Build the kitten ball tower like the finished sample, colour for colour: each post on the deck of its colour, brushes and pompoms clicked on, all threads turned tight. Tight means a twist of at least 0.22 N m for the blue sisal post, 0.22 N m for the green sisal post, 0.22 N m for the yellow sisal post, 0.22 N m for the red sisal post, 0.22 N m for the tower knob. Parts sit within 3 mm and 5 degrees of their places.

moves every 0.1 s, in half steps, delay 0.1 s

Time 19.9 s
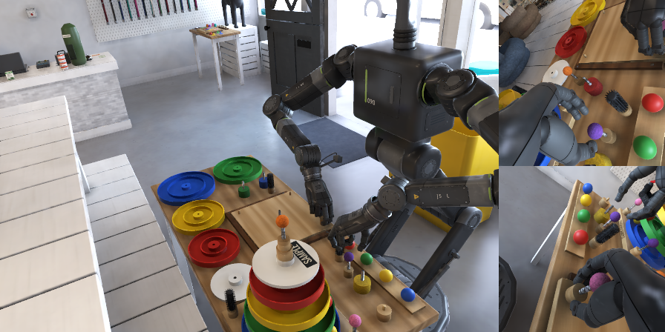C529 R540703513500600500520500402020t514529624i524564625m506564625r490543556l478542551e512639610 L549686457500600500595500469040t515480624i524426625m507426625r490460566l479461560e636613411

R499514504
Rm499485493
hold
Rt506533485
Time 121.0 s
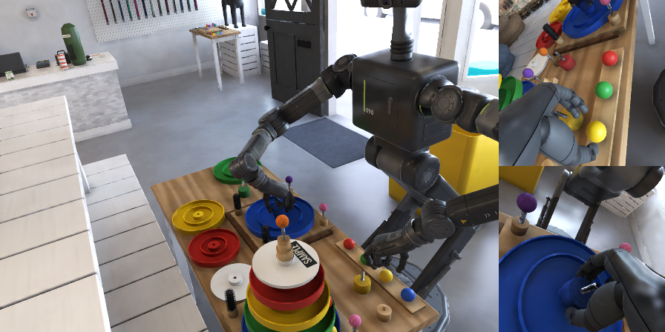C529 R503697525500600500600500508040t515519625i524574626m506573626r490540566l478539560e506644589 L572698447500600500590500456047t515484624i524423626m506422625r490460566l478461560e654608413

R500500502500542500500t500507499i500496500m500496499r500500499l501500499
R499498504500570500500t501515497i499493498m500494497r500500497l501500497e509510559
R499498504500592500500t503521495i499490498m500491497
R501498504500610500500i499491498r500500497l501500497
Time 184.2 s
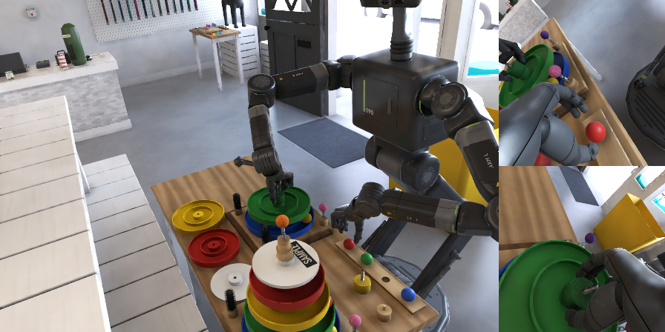C529 R503684525500600499539500592048t515515624i524578625m506578625r490540566l479539560e497606570 L555698484500600500540500408047t515484624i524422625m506422625r490460566l479461559e626642418

R500498502500504500500t500504500i500497500m500496500
Rt500505500i500495500m500495500
R500498502500504500500t500505500m500495500
R500498502500508500500t500504500i500496500m500501500
R500498502500522500500t500501500i500501501m500499500
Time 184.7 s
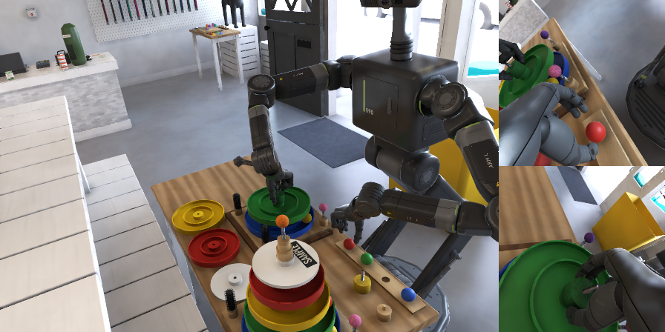C529 R503684525500600500541500591040t515519625i524574625m506575625r490540566l479539560e497606570 L555698484500600500540500408047t515484624i524422625m506422625r490460566l479461559e626642418

R502498502500540500500t500508499i499497500m500495499r500500499l500500499
R502500502500566500500t501515497i499493499m500490498r500500497l500500497e495508527
R500500502500590500500t502516496i499492498m500491497l501500497
R500498502498606500500r500500497e491510563
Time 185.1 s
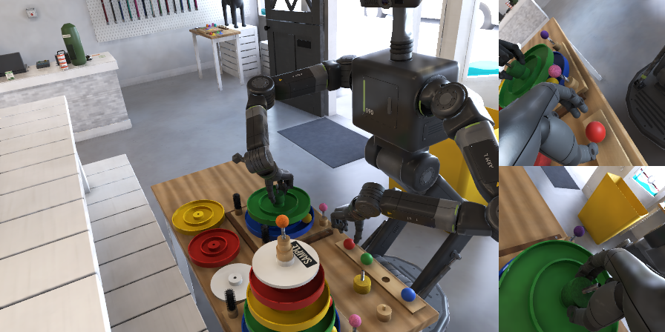C529 R503684525500600500564500577037t515521624i524574625m506574625r490540565l479539558e497608573 L555698483500600500540500408047t515484624i524422625m506422625r490460566l479461559e626642418

R500498502498614500500t501517496i499490498m499490497r500500497l501501498
R502496502498618500500l500500498e493504593
R502496502500618500500t501517496m500489497r500500497l500500498
R502496502500618500500t501518496l500500498e505494603
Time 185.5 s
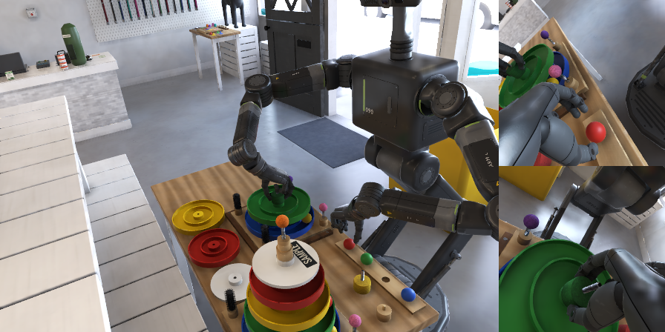C529 R503685525499600500600501500036t516522624i524573625m506573625r491540561l479540555e495610593 L555698484500600500540500408047t515484624i524422625m506422625r490460566l479461559e626642418

R502498500500618500500i498490498r500500497l500501498
R500498500498618500500t501519495l500501498e515476595
R500498500498614500500t501520495r499501498l500501498
R500496500498590500500
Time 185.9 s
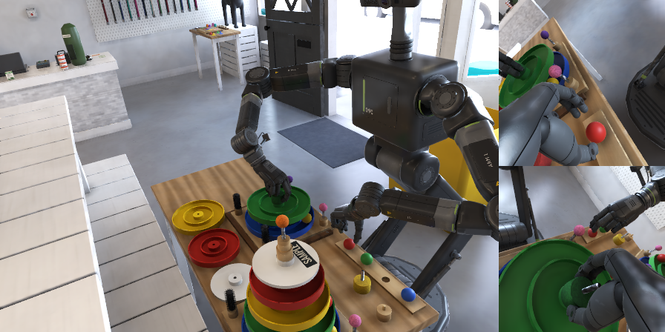C529 R503685526500600501567501426036t516522624i524573625m507573625r491540558l479541552e498605612 L555698484500600500540500408047t515484624i524422625m506422625r490460566l479461559e626642418

R500496498498564500500
R500498498500550500500r500501499l500501499e501452506
R500498498500546500500
R500498498500546502500
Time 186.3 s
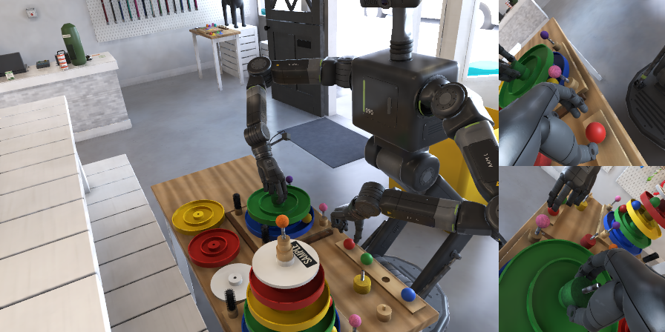C529 R503685526500600500531500405036t515522624i524573625m507573625r490541557l478541551e499600615 L555698484500600500540500408047t515484624i524422625m506422625r490460566l479461559e626642418

R500496498500546500500r500502499e501466494
R500496498500542500500
R500498498500542500500
R500498498500544500500
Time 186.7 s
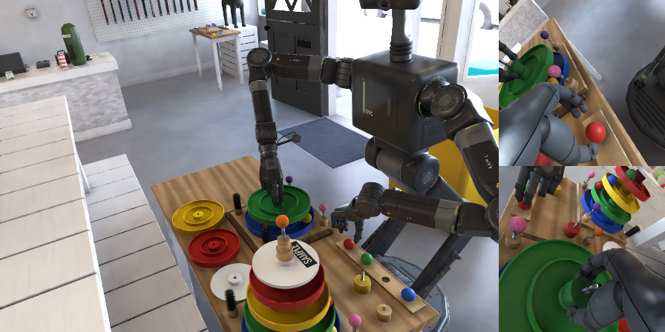C529 R503685526500600501501501400036t515521624i524572625m507572625r490543556l478542551e499593614 L555698484500600500540500408047t515484624i524422625m506422625r490460566l479461559e626643418

R500496498500544500500
R500498498500552500500
R500498500500572500500
R498496500500594502500e498558480
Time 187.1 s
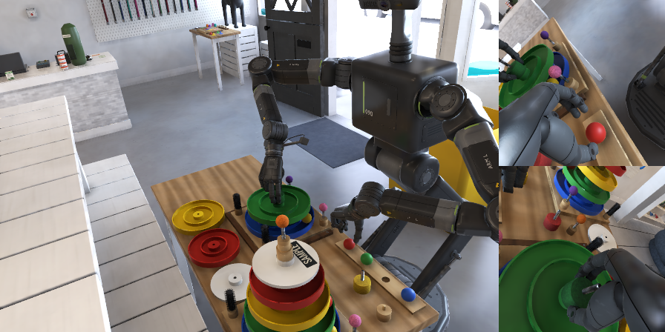C529 R503685525501600501464501407036t515521624i524572625m507572625r490543556l478542551e500607620 L555698484500600500540500408047t515484624i524422625m506422625r490460566l479461559e626643418

R498496498500610502500
R498498498500614502500
R498496498500612500500e487550407
R498496500500606500500
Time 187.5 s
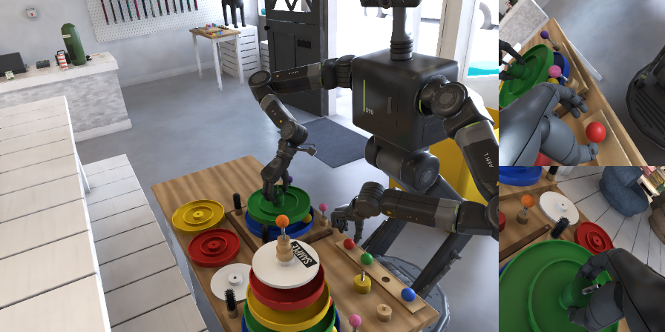C529 R503685525501600500415501447036t515521624i524572625m507572625r490543556l478542551e499616611 L555698484500600500540500408047t515484624i524422625m506422625r490460566l479461559e626642418

R498496500500584502500
R498496500502558502500t503521495e500522445
R498496500502532500500
hold
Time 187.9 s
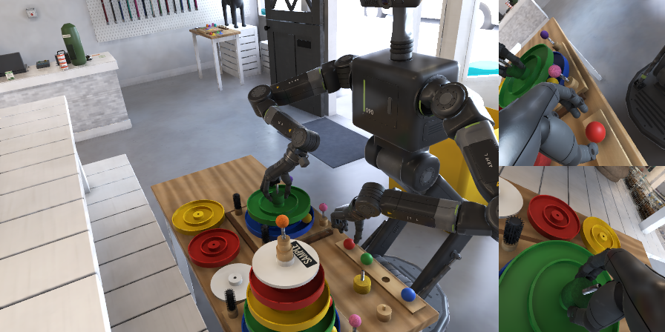C529 R503685525500600500400500507036t514521624i524572625m507572625r490543556l478542551e498624595 L555698484500600500540500408047t515484624i524422625m506422625r490460566l479461559e626642418

hold
R498496500500498500500t503516497i499493499m499493498
R498496500500492500500t501505499i500498499m500498499
R498496500500478500500t500499500i500501500m500501500
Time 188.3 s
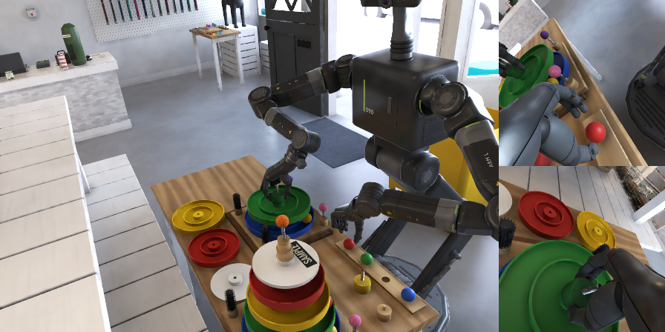C529 R503685525500600500400500509036t515521624i524572625m506572625r490543556l478542551e498624595 L555698484500600500540500408047t515484624i524422625m506422625r490460566l479461559e626642418

R500496500500458500500i500501500
R500498502500430500500t500499500i500502500m500502500e497462562
R501498504502404500500t499499500i500503500m500502500
R499498504502388500500t499497500i500504500m500504500
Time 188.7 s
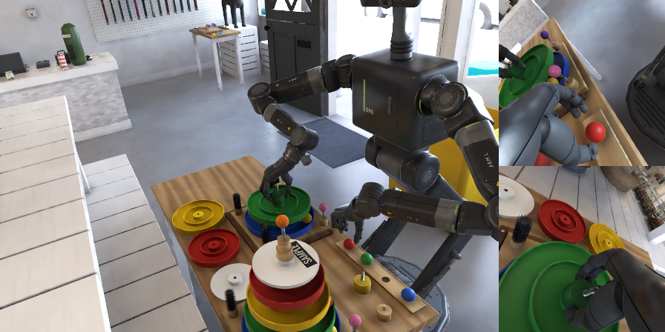C529 R503684525500600500402500482041t516518625i524573625m506574625r490543556l478542551e498620601 L555698484500600500540500408047t515484624i524422625m506422625r490460566l479461559e626642418

R501500504500380498500e517444591
R503500504500386498500t499498499
R502498502500396498500t499499500r500499502l500499501
R502498500498414498500t500501500i500501500r500498504l500498504e499436506
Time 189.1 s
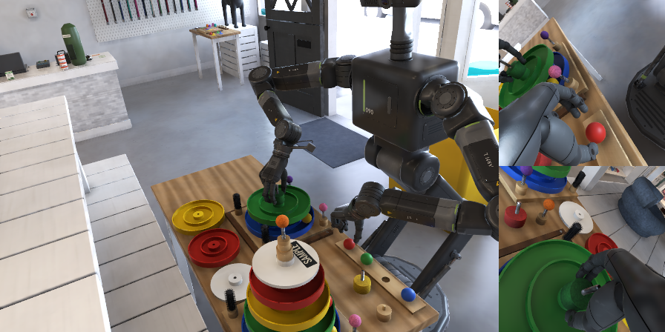C529 R503685525500600502451501413048t515514624i524577625m506578625r490543556l478542551e500607619 L555698484500600500540500408047t515484624i524422625m506422625r490460566l479461559e626642418

R498498500498434498500t500501500r500497505l501497504
R500498500498450498500r500499506l501499505
R500498502500458498500
R498498502500460500500r500500504l500500503e494458469
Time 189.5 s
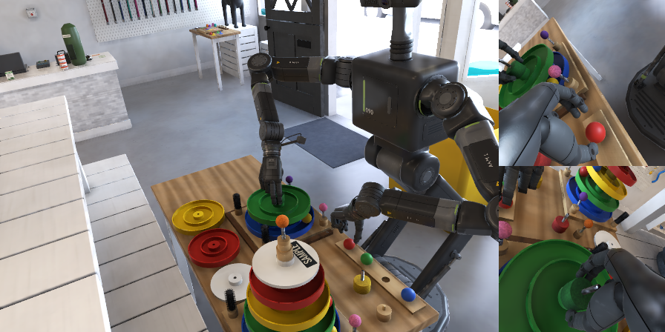C529 R503685525500600501494501400048t515515624i524578625m506578625r490541562l479539556e499594615 L555698484500600500540500408047t515484624i524422625m506422625r490460566l479461559e626642418

R496498501500460502500e498500490
R500498500500454500500l500500502e501548516 Le500500500
R502498502500444500500r500500501
R503500504500436498500
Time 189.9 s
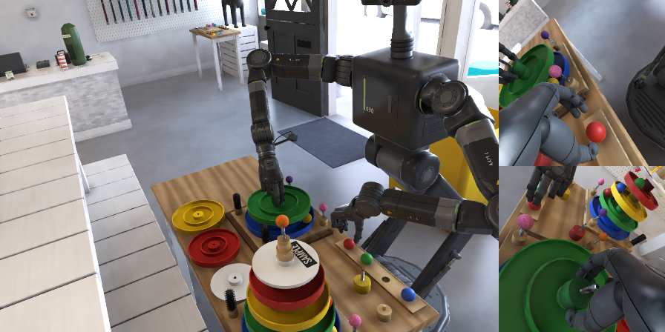C529 R503685525500600501524501403048t515515624i524578625m506578625r490540565l478539559e498600615 L555698484500600500540500408047t515484624i524422625m506422625r490460566l479461559e626642418

R502494500498432498500
R502500500500416500500
R502500500500394500500e485534430
R500498500500380500500
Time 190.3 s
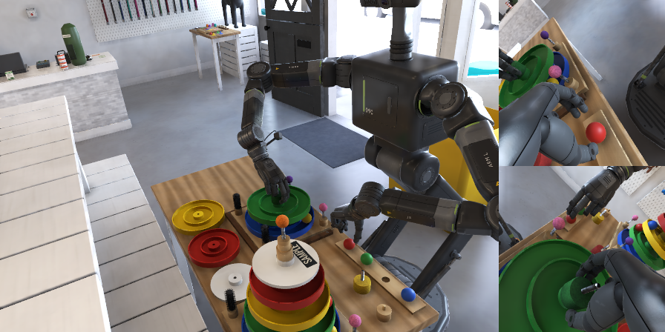C529 R503684526500600501564501423048t515515624i524578625m506578625r490540566l478539559e498607611 L555698484500600500540500408047t515484624i524422625m506422625r490460566l479461559e626642418

R500498500500376500500e487512395
R500498500500378500500
R502498502500376500500e499496392
R500498502500380502500
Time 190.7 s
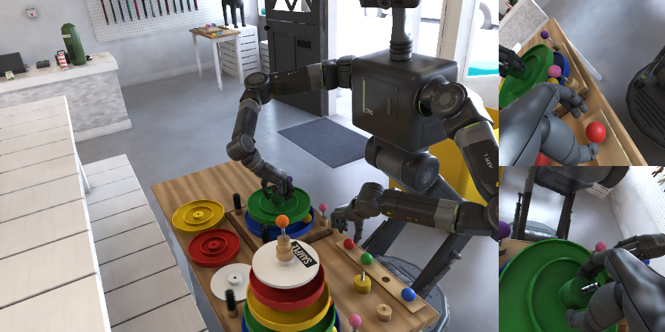C529 R503684525500600499600500507048t515515624i524578625m506578625r490540566l478539559e495610587 L555698484500600500540500408047t515484624i524422625m506422625r490460566l479461559e626642418

R498498502501388504500e507486417
R499498504500410502500
R501498504502434502500
R499500504502464502500
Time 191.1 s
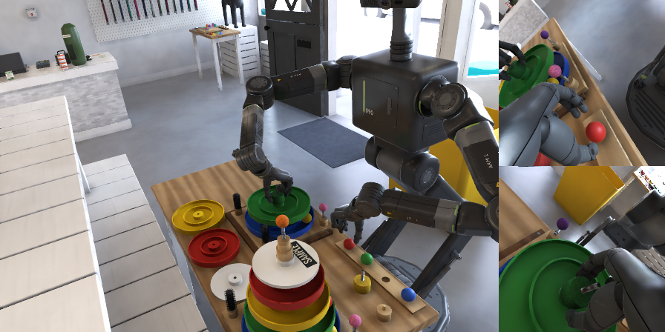C529 R503684525500600499574500567048t515515624i524578625m506578625r490540566l478539559e496609576 L555698483500600500540500408047t515484624i524422625m506422625r490460566l479461559e626642418

R498498502500484502500
hold
hold
R502500502500502500500t500502500i500499500m500498500
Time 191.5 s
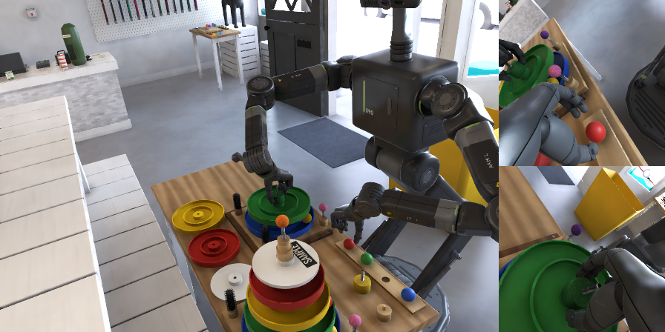C529 R503684525500600500562500578048t515515624i524578625m506578625r490540566l478539559e497608573 L555698484500600500540500408047t515484624i524422625m506422625r490460566l479461559e626642418

R502500502500504500500t500505500i500495500m500495500
R500498502500506500500m500495500
R500498502500508500500t500504500i500496500m500495500
R500498502500520500500t501500500i500501500m500499500e499496508
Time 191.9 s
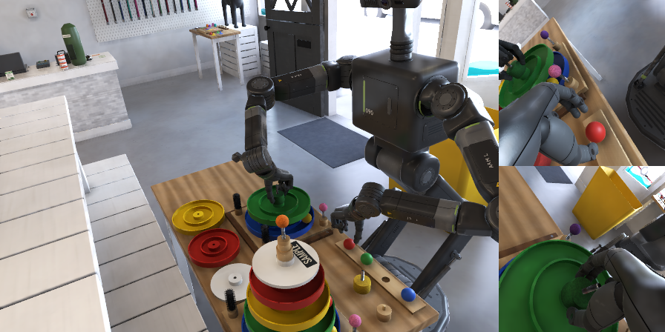C529 R503684525500600500564500577041t515519624i524574625m506575626r490540566l478539559e497609573 L555698484500600500540500408047t515484624i524422625m506422625r490460566l479461559e626642418

R500498502498538500500t502514498i499494499m500493498r500500499l501500499
R500498502498566500500t503529492i498486497m500486495r500500497l501500497
R502498502500588500500t504537486i498480495m499480492e492510558
R502498502500606500500t503535487r500500497l500500497
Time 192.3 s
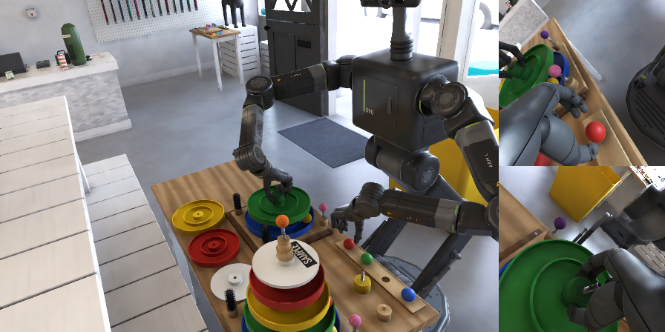C529 R503685525499600500590501543035t515522624i524573625m506573625r490540563l479539557e496610581 L555698484500600500540500408047t515484624i524422625m506422625r490460566l479461559e626642418

R502496502500612500500t503537486i498480495m499480493r500500497e496502588
R502496502498614500500t502533488i498482495m500481493l500501498
R502496502498614500500t501526492i498486497m500485495r500500497l501501498e506492601
R502498500498616500500l501501498
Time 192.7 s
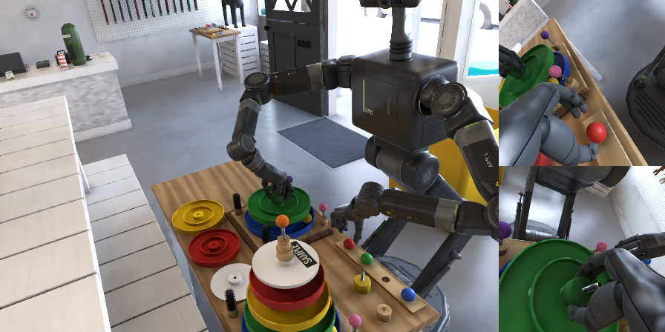C529 R503685526499600500594501466035t515522624i524572625m507573625r490540560l479540554e496610600 L555698484500600500540500408047t515484624i524422625m506422625r490460566l479461559e626642418

R502498500500614500500r500501497l500501498e514476589
R502496500498600498500t502527492l500500498
R500498498498588500500t503529491i498486497l500501498e510458545
R500498498498580500500r499501498l500501499
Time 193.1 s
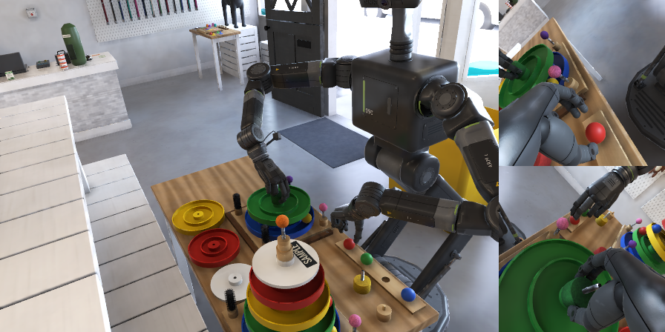C529 R503685526499600501548501412035t515522624i524572625m506573625r491541557l479541552e498604614 L555698484500600500540500408047t515484624i524422625m506422625r490460566l479461559e626642418

R500498498500566500500t503531490i498485496m499484494e502440500
R500498498500554500500r499501499
R500498498500546500500e501472496
R502498498498546498500t503532489i498484496m500483494r500501500e506518519
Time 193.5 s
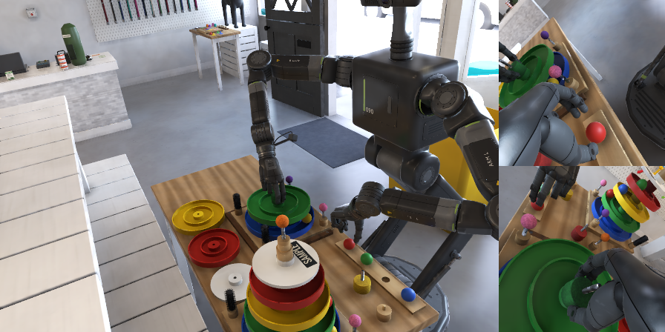C529 R503685526500600501509501400035t514522624i524572625m506572625r490542556l478542551e499594614 L555698484500600500540500408047t515484624i524422625m506422625r490460566l479461559e626642418

R500496498498550498500t504536487i498483496m500482494
R498496498500552500500t506538486i497482495m500481493
R498496498500554502500i497482495m499480493
R498496498500554502500
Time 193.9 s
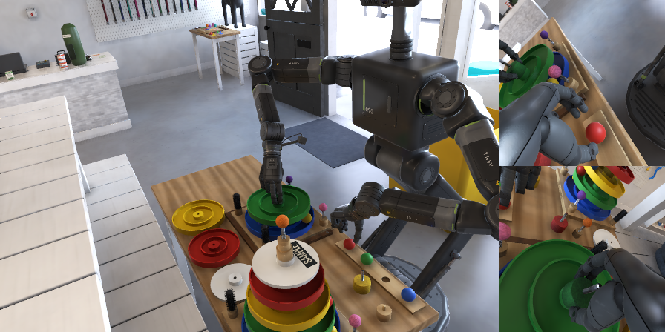C529 R503685526501600501475501403035t512522624i524571625m507572625r490543556l478542551e500604620 L555698484500600500540500408047t515484624i524422625m506422625r490460566l479461559e626642418

R498496498498554502500
R496496501498546500500t509538485
R496496501500532500500
R496496501500522500500
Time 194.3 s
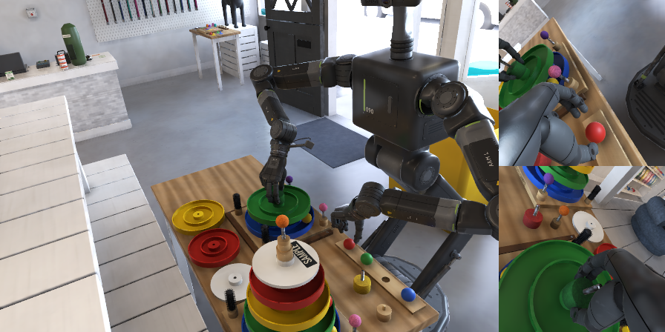C529 R504685525501600500448500415035t510522624i525571625m507573625r490543556l478542551e501611620 L555698484500600500540500408047t515484624i524422625m506422625r490460566l479461559e626642418

R500498500500494500500t512538485
R500498502500488500500
hold
R500498500
